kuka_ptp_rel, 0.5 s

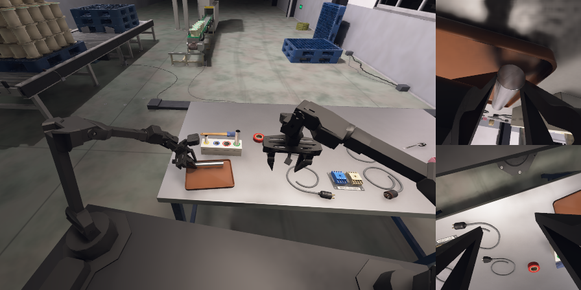R joints 59 12 69 -3 98 55, 288 -116 230, 5 -2 -100, -5 100 -3, 66. L joints 22 16 115 49 39 -91, 429 220 24, 14 -56 -81, 97 24 0, 28. Camera -125 15 664, 73 13 -67, 18 -98 0

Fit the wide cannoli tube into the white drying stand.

L: PTP_REL {A1 0.60, A2 -1.32, A3 -1.53, A4 -5.06, A5 1.38, A6 5.45}
L: GRIP(18.0)
